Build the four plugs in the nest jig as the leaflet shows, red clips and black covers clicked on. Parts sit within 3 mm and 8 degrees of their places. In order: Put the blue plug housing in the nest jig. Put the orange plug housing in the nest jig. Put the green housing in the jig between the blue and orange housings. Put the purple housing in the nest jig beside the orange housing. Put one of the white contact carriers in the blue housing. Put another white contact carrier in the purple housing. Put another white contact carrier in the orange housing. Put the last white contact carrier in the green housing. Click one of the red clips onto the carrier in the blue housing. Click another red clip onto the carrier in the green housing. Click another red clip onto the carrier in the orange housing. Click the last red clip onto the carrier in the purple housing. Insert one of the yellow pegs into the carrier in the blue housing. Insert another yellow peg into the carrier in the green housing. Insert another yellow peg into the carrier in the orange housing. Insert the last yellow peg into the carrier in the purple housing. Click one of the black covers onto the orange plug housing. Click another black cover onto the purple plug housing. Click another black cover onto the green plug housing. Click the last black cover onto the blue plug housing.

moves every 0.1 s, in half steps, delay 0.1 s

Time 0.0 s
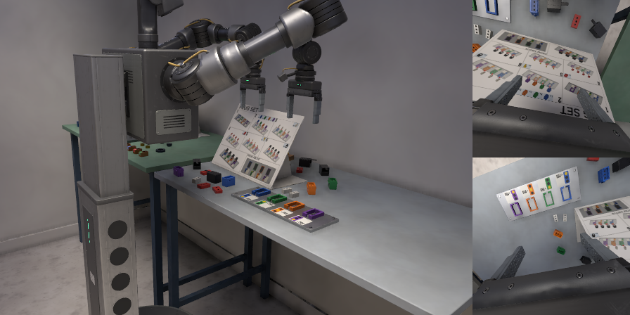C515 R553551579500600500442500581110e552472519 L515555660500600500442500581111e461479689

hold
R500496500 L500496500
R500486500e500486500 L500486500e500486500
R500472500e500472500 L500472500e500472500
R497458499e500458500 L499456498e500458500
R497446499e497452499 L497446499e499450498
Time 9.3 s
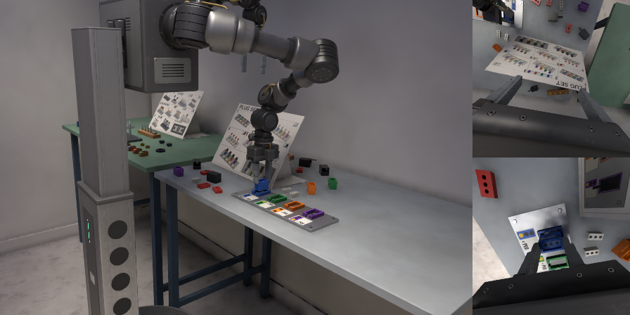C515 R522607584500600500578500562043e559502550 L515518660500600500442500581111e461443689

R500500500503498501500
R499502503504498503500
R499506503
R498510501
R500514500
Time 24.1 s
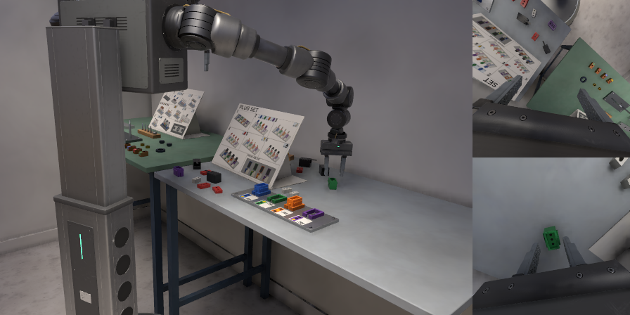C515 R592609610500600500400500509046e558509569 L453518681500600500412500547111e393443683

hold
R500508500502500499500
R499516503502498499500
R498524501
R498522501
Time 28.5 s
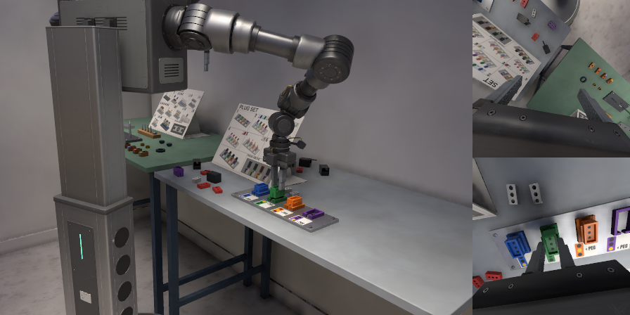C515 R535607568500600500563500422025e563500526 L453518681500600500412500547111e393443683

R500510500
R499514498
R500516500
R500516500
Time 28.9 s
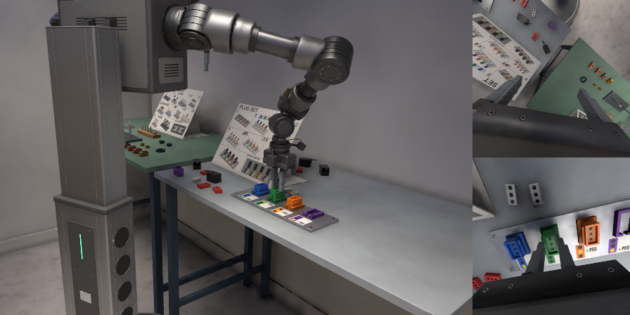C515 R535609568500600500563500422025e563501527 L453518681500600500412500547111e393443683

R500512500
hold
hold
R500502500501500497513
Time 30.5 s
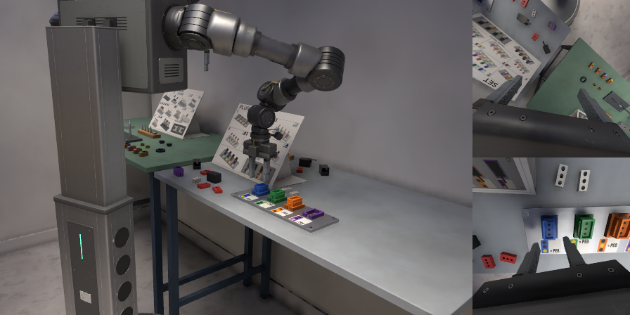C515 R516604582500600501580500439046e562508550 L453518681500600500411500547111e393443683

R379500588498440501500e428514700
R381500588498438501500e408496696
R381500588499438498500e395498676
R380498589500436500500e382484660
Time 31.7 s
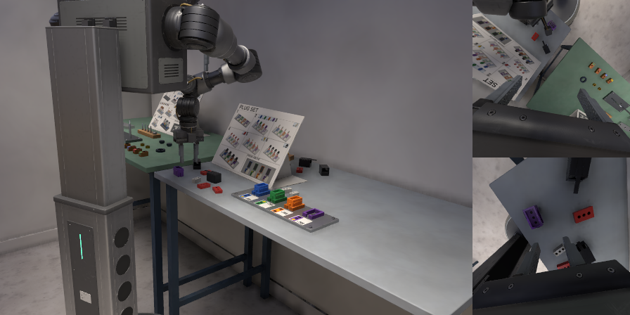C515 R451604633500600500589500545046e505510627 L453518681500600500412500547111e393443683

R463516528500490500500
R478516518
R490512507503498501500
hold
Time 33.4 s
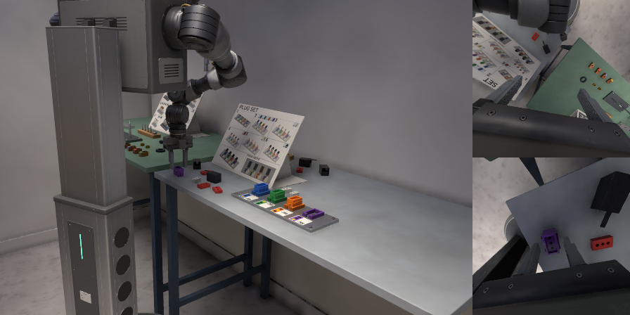C515 R441613640500600500585500553046e493516629 L453518681500600500411500547111e393443683

R500500500500500500460
R500498500500500500470
hold
R500500500500500500500
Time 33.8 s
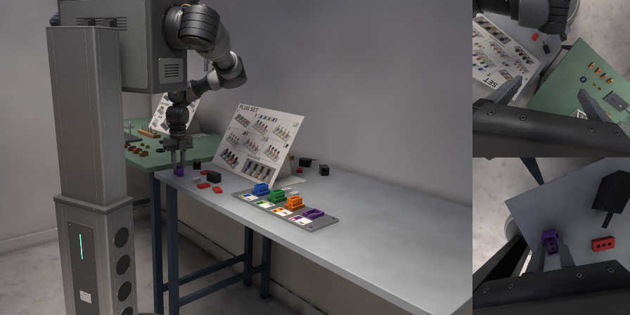C515 R441614640500600499585500553025e493516629 L453518681500600500412500547111e393443683

R503490496
R506470495500502500500
R527452477500508500500
R557448450500516500500e570464491
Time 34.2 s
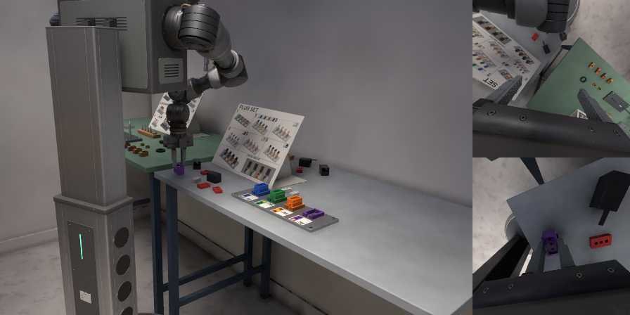C515 R442610639500600500585500553025e494514629 L453518681500600500412500547111e393443683

R588456423500524500500
R606468409500530500500
R614478403498534501500
R616484402497536499500
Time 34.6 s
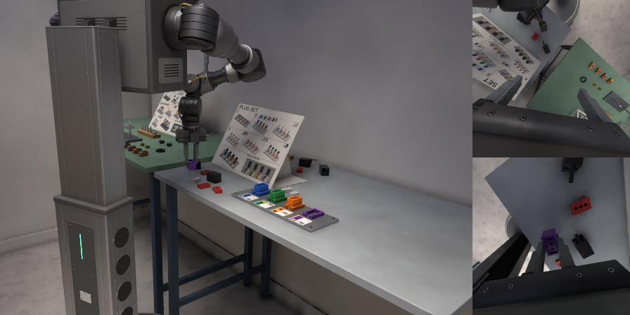C515 R458602625500600501592500538025e511509625 L453518681500600500412500547111e393443683

R614486403497540499500
R611486402499542498500
R611486402500544500500e617482392
R615488400500544500500
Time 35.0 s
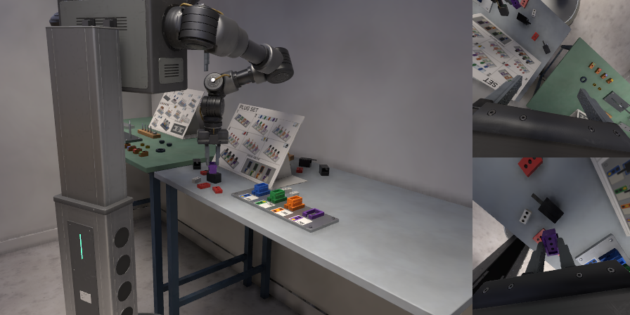C515 R480600606500600500599500512025e534508609 L453518681500600500412500547111e393443683

R616488402500546500500
R615488400499548498500
R613488401499548498500
R611488402500546500500
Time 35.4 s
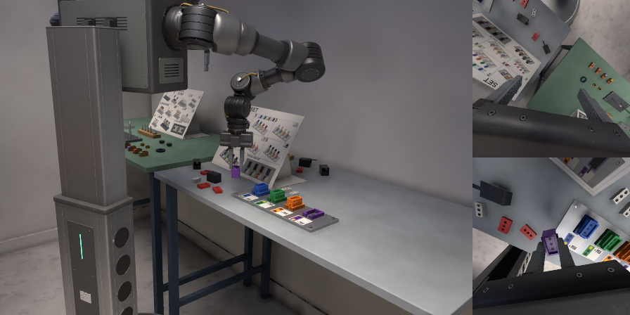C515 R502597587500600500598500481025e555504581 L453518681500600500412500547111e393443683

R613488401500546500500
R615490400500546500500e521444275
R615492400500544500500
R613494401500542500500
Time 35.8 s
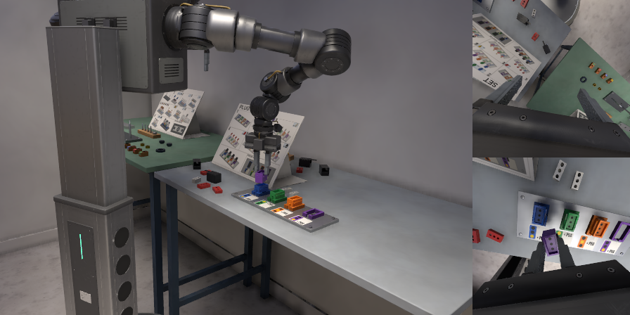C515 R523595568500600500588500453025e565496539 L453518681500600500412500547111e393443683

R613498401499540498500
R611506405499536498500
R603516413499532498500
R592526421500528500500
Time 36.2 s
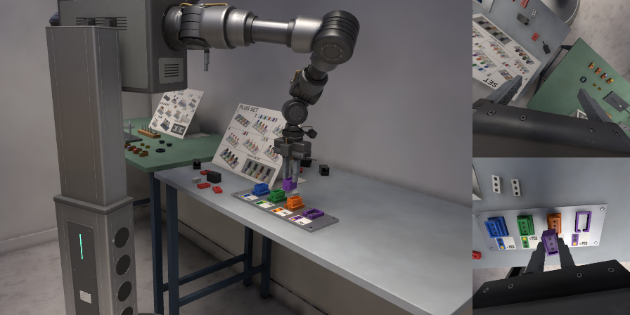C515 R545596549500600500573500432025e559487507 L453518681500600500412500547111e393443683

R573534437502522499500
R555542454501514497500
R533540472499508498500
R518532486499506498500
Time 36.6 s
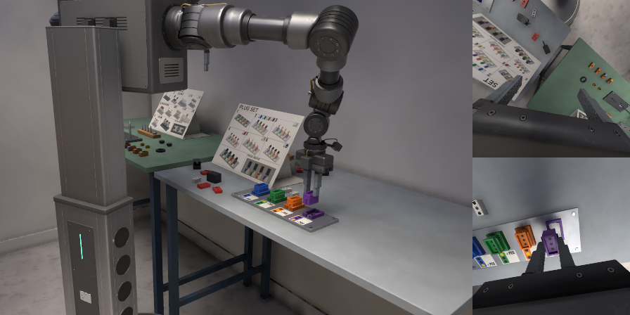C515 R558603538500600500564500423025e555485498 L453518681500600500412500547111e393443683

R506522495
R502514499
hold
hold
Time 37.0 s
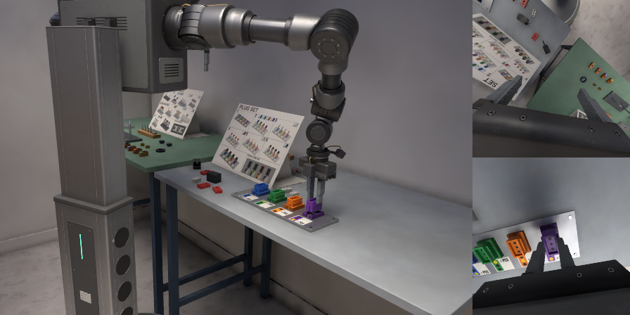C515 R560607537500600500562500421025e556486501 L453518681500600500412500547111e393443683

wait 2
R500502500501498502500
R501506502
R501510502
R501512502
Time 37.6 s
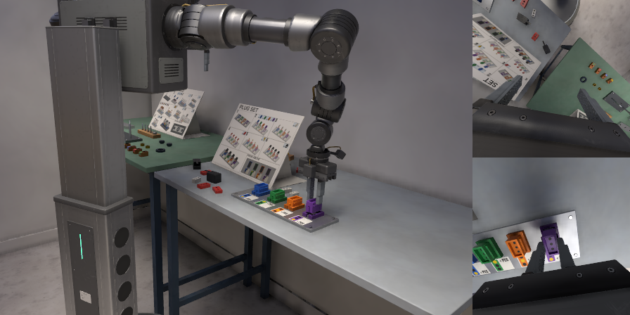C515 R560607537500600500563500422025e556486501 L453518681500600500412500547111e393443683

R500514500
R500516500
R498514501
R498510501
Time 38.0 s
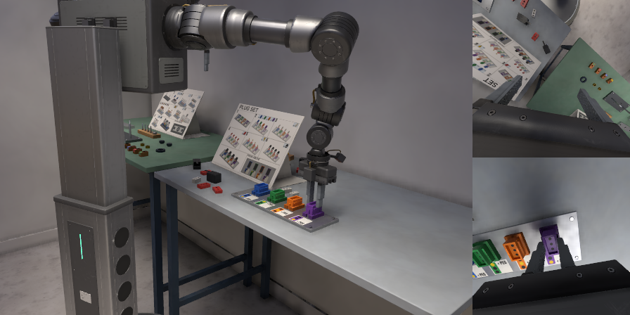C515 R560610537500600500563500422025e557488504 L453518681500600500412500547111e393443683

hold
hold
R500502500500500500513
hold
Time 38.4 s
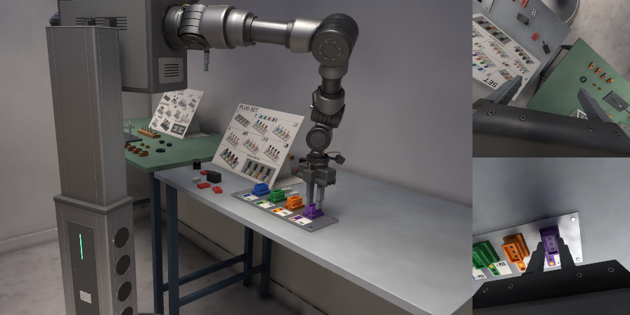C515 R560611537500600500563500422025e558488505 L453518681500600500412500547111e393443683

hold
hold
R498496501
R495480503
R486464512
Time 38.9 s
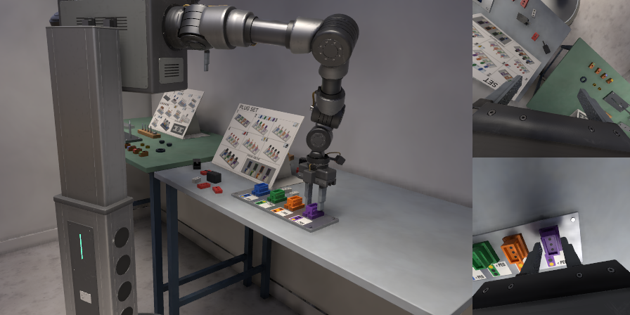C515 R560612537500600500563500422038e558488505 L453518681500600500412500547111e393443683

R458462535500498500500
R424470562500496500500
R399482584500492500500
R390490593500492500500
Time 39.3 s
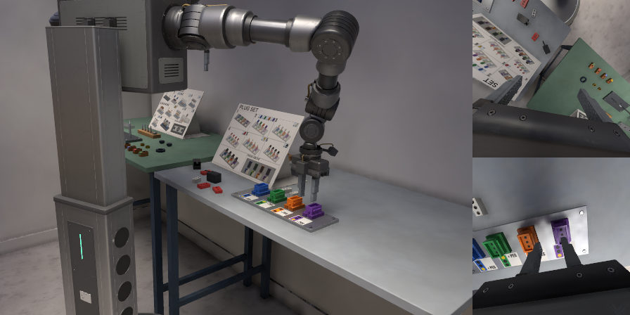C515 R553605543500600500564500423038e557487504 L453518681500600500412500547111e393443683

R389496594500492500500
R388498592500492500500
R388498592500490500500
R386498593501490502500
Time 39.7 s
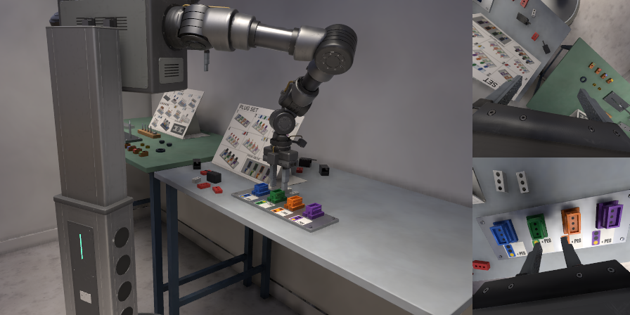C515 R532604561500600500568500426038e563495522 L453518681500600500411500547111e393443683

R386498593499490503500e489556688
R387498595498490501500
R388498596500490500500
R387498595500490500500
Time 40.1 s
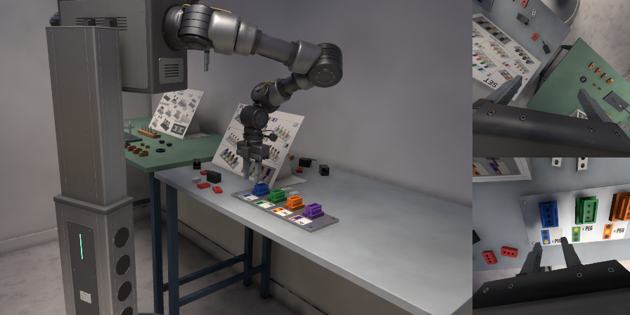C515 R510604579499600500573501431038e562506556 L453518681500600500412500547111e393443683

R388500592500490500500
R387500590500492500500e398518672
R389500589500492500500
R392502587500492500500e386488640
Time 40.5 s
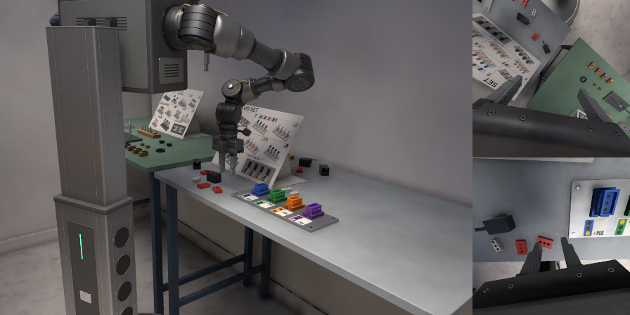C515 R489604597499600500577501436038e546513592 L453518681500600500412500547111e393443683

R399506584500494500500e391488615
R411510575500494500500
R428516557
R445520542500496500500
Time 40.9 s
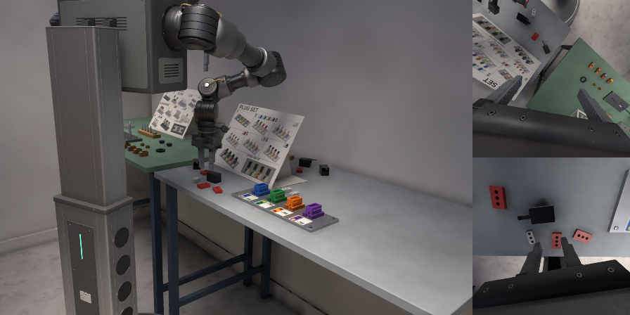C515 R469605613500600500579501439038e526512615 L453518681500600500412500547111e393443683

R466520526
R481518516
R493514508
hold
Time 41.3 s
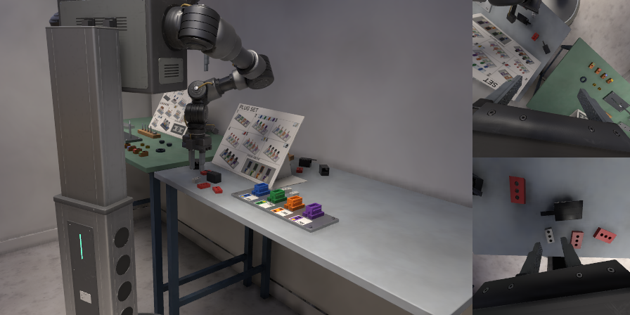C515 R462609619500600500580500441038e517515619 L453518681500600500412500547111e393443683

hold
R499500498
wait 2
R500500500
R500508500
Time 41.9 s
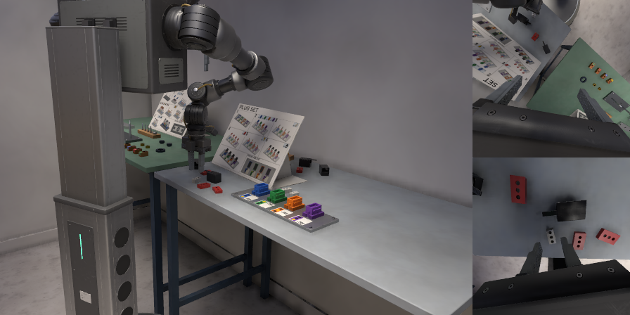C515 R461610620500600500581501441038e517516619 L453518681500600500412500547111e393443683

R500522500
R500534500
R500538500
R502534499
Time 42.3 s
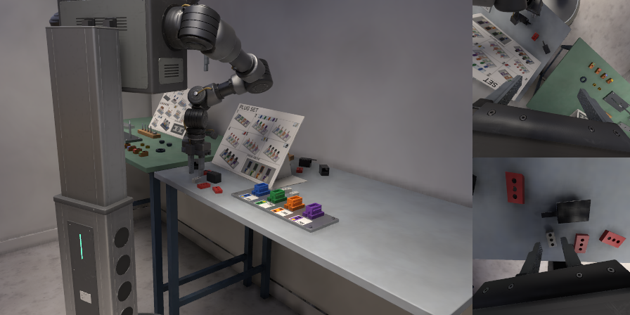C515 R461614620500600500580500441038e517518618 L453518681500600500412500547111e393443683

R500526500
R500514500500500500462
hold
hold
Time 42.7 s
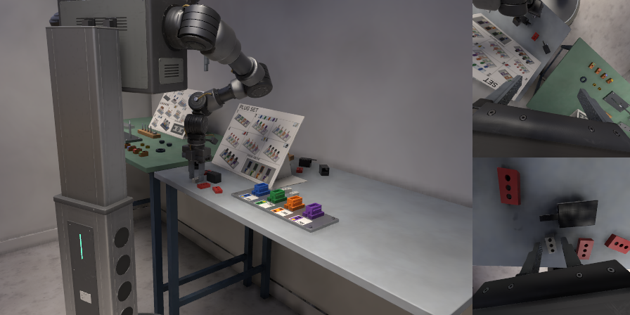C515 R461618620500600500581500441038e516522616 L453518681500600500412500547111e393443683

R500500500
hold
hold
R502488499500502500500
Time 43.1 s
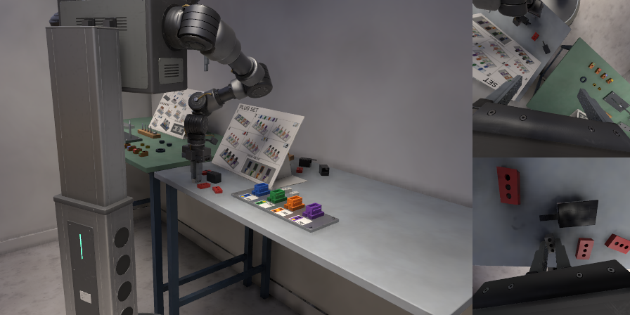C515 R461618620500600500581500441016e516522616 L453518681500600500412500547111e393443683

R505468497
R524446485500504500500
R556430469500506500500e557442488
R587428451500510500500
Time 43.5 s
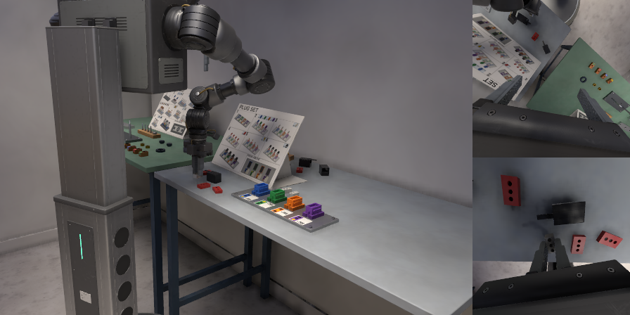C515 R464612618499600500579501439016e519519617 L453518681500600500412500547111e393443683

R609438437500514500500
R622454428497516499500
R628466425497516499500
R628478425500516500500
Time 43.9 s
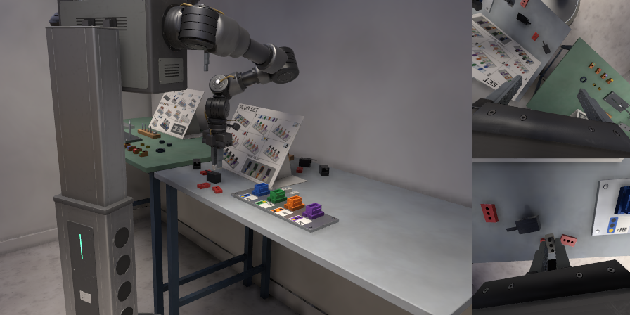C515 R485600606500600500574500432016e538508606 L453518681500600500412500547111e393443683

R626490426500516500500e605464342
R621502429500516500500
R611510436500514500500
R593520445500510500500
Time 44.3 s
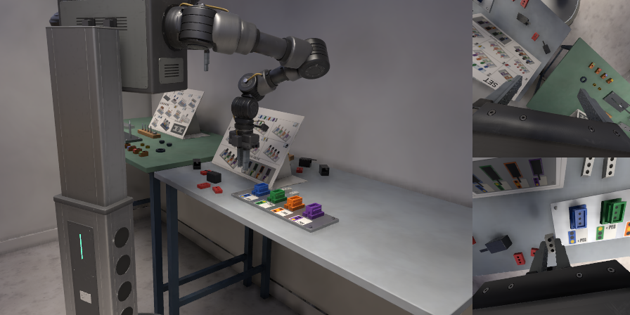C515 R508599592499600500566500425016e558501577 L453518681500600500412500547111e393443683

R573528458499508498500
R548530471
R529528483
R514520493
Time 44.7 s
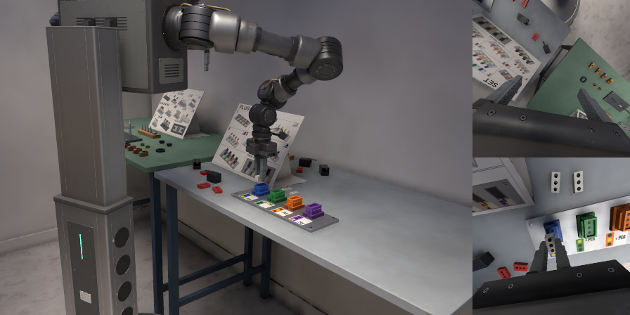C515 R521604584500600500562500422016e563500555 L453518681500600500412500547111e393443683

R504512498
R500506500
hold
hold
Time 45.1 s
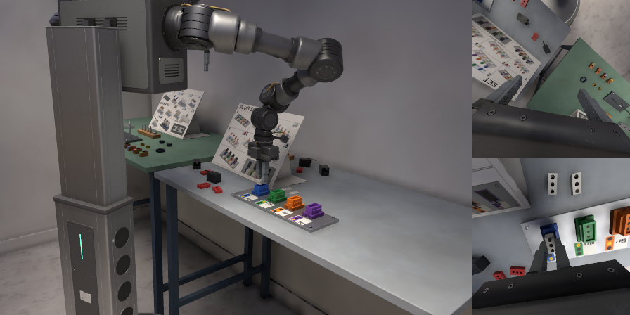C515 R522606584500600500563500422016e563502553 L453518681500600500411500547111e393443683

hold
R498500501501500502500
R497502499
R497506499
R497510499
R500510500
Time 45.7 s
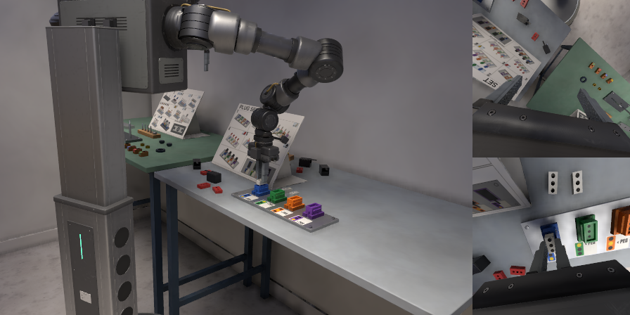C515 R522607584499600500562500422016e563502553 L453518681500600500412500547111e393443683

R500510500
R500508500
R500508500
hold
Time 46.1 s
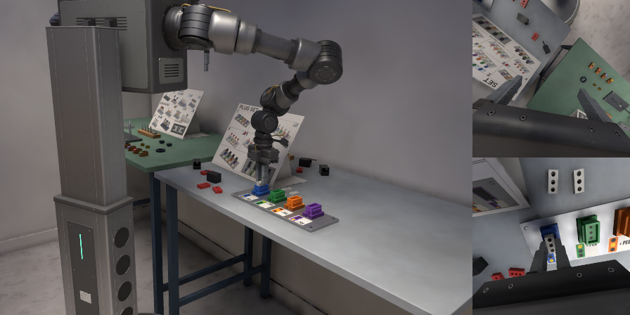C515 R522609584499600500563500422016e563503553 L453518681500600500412500547111e393443683

hold
hold
R498502501500500500513
hold
hold
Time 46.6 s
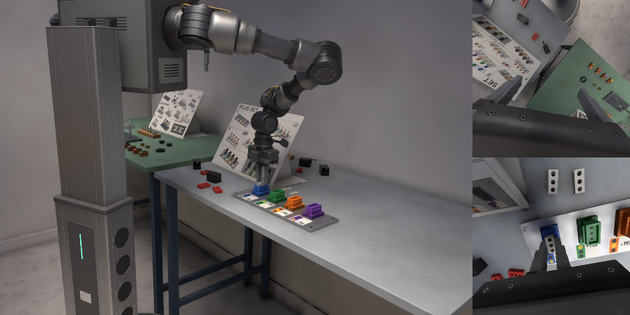C515 R522609584499600500563500422016e563504553 L453518681500600500412500547111e393443683

R500500500
hold
hold
R502490499
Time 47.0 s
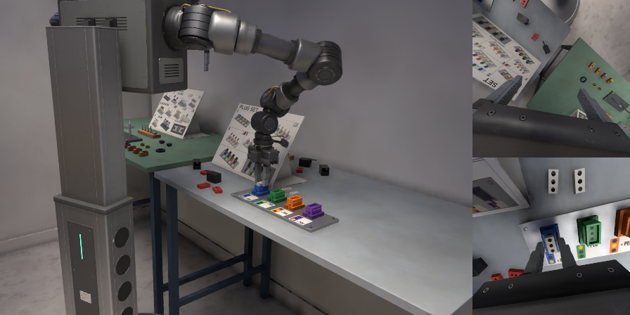C515 R522610584499600500563500422029e563504553 L453518681500600500412500547111e393443683

R509474500e506476495
R534464500500502500508
R577470501
R606486501500504500500
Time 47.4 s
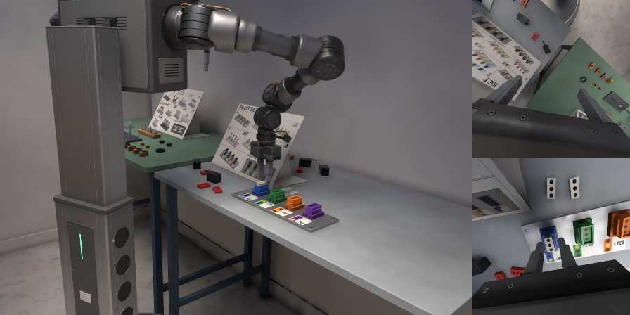C515 R526605584499600500562501422034e564500552 L453518681500600500412500547111e393443683

R614502502500504500500
R598514503500504500500
R575524502
R547526500
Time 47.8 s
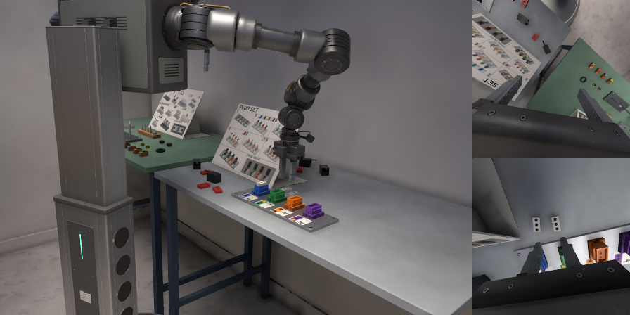C515 R546606584499600500560501420037e565495542 L453518681500600500412500547111e393443683

R528524501501502497500
R512518501
R504510500
R502506499
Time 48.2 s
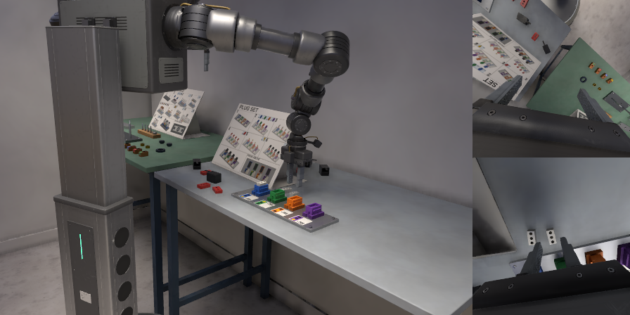C515 R551610584500600500559500420037e565497542 L453518681500600500412500547111e393443683

hold
R500500500
hold
hold
R500512500
